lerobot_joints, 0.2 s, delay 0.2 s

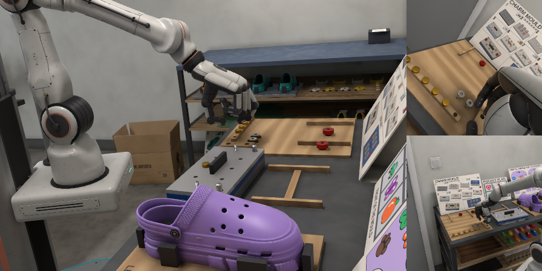R joints 10 -15 132 -1 31 -17, 520 -48 863, 0 0 -100, 100 -10 0, 13, tips 24 42 155, 24 92 157, 8 61 105, -14 57 94, -30 55 84. Torso joints 333. Base. Camera 482 -1199 1224, -3 95 -31, 99 0 -11
{"j1.pos": 10.1, "j2.pos": -14.9, "j3.pos": 131.9, "j4.pos": -1.1, "j5.pos": 30.6, "j6.pos": -17.3, "grip.pos": 10, "thumb_x.pos": 24.4, "thumb_y.pos": 42.2, "thumb_z.pos": 155.0, "index_x.pos": 24.3, "index_y.pos": 92.4, "index_z.pos": 156.6, "middle_x.pos": 8.4, "middle_y.pos": 61.4, "middle_z.pos": 104.6, "ring_x.pos": -13.9, "ring_y.pos": 56.7, "ring_z.pos": 93.5, "little_x.pos": -30.0, "little_y.pos": 55.5, "little_z.pos": 84.2, "t1.pos": 333.3, "forward.pos": 0.0, "left.pos": 0.0, "turn_left.pos": 0.0}

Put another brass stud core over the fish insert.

{"j1.pos": -2.4, "j2.pos": -12.9, "j3.pos": 130.9, "j4.pos": -32.1, "j5.pos": 33.2, "j6.pos": 28.2, "grip.pos": 10, "thumb_x.pos": 24.4, "thumb_y.pos": 42.4, "thumb_z.pos": 154.4, "index_x.pos": 24.1, "index_y.pos": 91.5, "index_z.pos": 156.1, "middle_x.pos": 8.3, "middle_y.pos": 61.7, "middle_z.pos": 105.0, "ring_x.pos": -14.0, "ring_y.pos": 56.6, "ring_z.pos": 93.5, "little_x.pos": -30.2, "little_y.pos": 55.6, "little_z.pos": 84.0, "t1.pos": 333.2, "forward.pos": 0.0, "left.pos": -0.2, "turn_left.pos": 0.0}
